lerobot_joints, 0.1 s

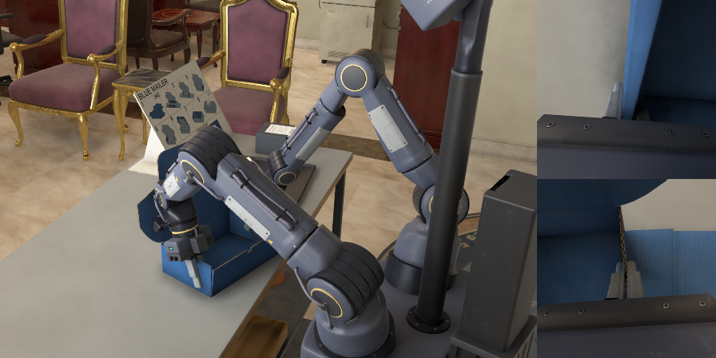R joints -32 46 -25 108 -45 10 55, 533 -110 50, 45 1 -89, 2 -100 0, 2. L joints -3 56 6 79 -23 72 22, 478 140 30, -36 1 -93, -3 -100 0, 9. Torso joints 536. Base. Camera -439 1104 945, 54 -72 -44, -79 -61 2
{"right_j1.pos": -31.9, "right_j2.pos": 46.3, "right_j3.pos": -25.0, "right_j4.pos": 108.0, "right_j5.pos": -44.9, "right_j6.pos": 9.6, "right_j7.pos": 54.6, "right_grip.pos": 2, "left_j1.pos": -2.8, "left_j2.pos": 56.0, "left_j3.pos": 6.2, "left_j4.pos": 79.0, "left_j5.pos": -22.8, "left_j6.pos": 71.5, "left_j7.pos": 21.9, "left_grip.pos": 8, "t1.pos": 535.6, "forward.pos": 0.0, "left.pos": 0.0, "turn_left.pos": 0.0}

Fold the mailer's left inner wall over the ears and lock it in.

{"right_j1.pos": -31.1, "right_j2.pos": 46.5, "right_j3.pos": -24.2, "right_j4.pos": 107.5, "right_j5.pos": -44.6, "right_j6.pos": 10.7, "right_j7.pos": 54.2, "right_grip.pos": 0, "left_j1.pos": -2.2, "left_j2.pos": 58.4, "left_j3.pos": 6.0, "left_j4.pos": 77.2, "left_j5.pos": -22.4, "left_j6.pos": 72.7, "left_j7.pos": 21.2, "left_grip.pos": 6, "t1.pos": 534.4, "forward.pos": 0.0, "left.pos": 0.0, "turn_left.pos": 0.0}
